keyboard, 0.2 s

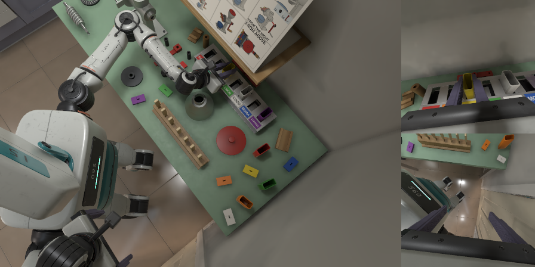R -232 735 -105, 0 100 0, 59 0 -80, 128. L 122 970 503, 66 55 51, 61 0 -79, 26. Camera 1063, 0 97 23, 100 0 0

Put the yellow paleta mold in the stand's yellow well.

L> f8 x5
